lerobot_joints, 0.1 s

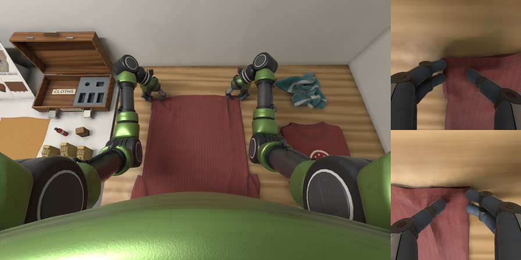R joints 6 21 79 40 -104 88, 587 -209 27, 0 -1 -100, 7 -100 1, 29, tips 0 -24 146, 12 23 147, -12 23 146. L joints 6 19 82 40 -104 89, 577 204 27, 0 1 -100, -7 -100 -1, 30, tips 0 24 145, 12 -23 147, -12 -23 146. Torso joints 626. Base. Head 0 68. Camera 92 0 806, 37 0 -93, 0 -100 0
{"right_j1.pos": 6.4, "right_j2.pos": 20.8, "right_j3.pos": 79.0, "right_j4.pos": 40.2, "right_j5.pos": -104.2, "right_j6.pos": 88.3, "right_grip.pos": 23, "right_thumb_x.pos": 0.0, "right_thumb_y.pos": -23.6, "right_thumb_z.pos": 145.5, "right_index_x.pos": 11.5, "right_index_y.pos": 22.7, "right_index_z.pos": 146.8, "right_middle_x.pos": -11.5, "right_middle_y.pos": 22.9, "right_middle_z.pos": 146.4, "left_j1.pos": 5.8, "left_j2.pos": 18.9, "left_j3.pos": 81.9, "left_j4.pos": 40.1, "left_j5.pos": -104.3, "left_j6.pos": 89.3, "left_grip.pos": 24, "left_thumb_x.pos": 0.0, "left_thumb_y.pos": 23.9, "left_thumb_z.pos": 145.2, "left_index_x.pos": 11.5, "left_index_y.pos": -22.9, "left_index_z.pos": 146.5, "left_middle_x.pos": -11.5, "left_middle_y.pos": -22.9, "left_middle_z.pos": 146.2, "t1.pos": 625.7, "forward.pos": 0.0, "left.pos": 0.0, "turn_left.pos": 0.0, "pan.pos": -0.1, "tilt.pos": 68.0}

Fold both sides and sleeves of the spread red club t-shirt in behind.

{"right_j1.pos": 5.7, "right_j2.pos": 20.3, "right_j3.pos": 78.3, "right_j4.pos": 39.1, "right_j5.pos": -102.6, "right_j6.pos": 87.7, "right_grip.pos": 23, "right_thumb_x.pos": 0.0, "right_thumb_y.pos": -23.3, "right_thumb_z.pos": 145.4, "right_index_x.pos": 11.5, "right_index_y.pos": 23.1, "right_index_z.pos": 146.9, "right_middle_x.pos": -11.5, "right_middle_y.pos": 23.1, "right_middle_z.pos": 146.7, "left_j1.pos": 5.2, "left_j2.pos": 18.2, "left_j3.pos": 81.5, "left_j4.pos": 39.5, "left_j5.pos": -102.7, "left_j6.pos": 88.6, "left_grip.pos": 24, "left_thumb_x.pos": 0.0, "left_thumb_y.pos": 23.9, "left_thumb_z.pos": 145.2, "left_index_x.pos": 11.5, "left_index_y.pos": -22.8, "left_index_z.pos": 146.4, "left_middle_x.pos": -11.5, "left_middle_y.pos": -23.0, "left_middle_z.pos": 146.1, "t1.pos": 625.8, "forward.pos": 0.0, "left.pos": 0.0, "turn_left.pos": 0.0, "pan.pos": -0.1, "tilt.pos": 67.9}
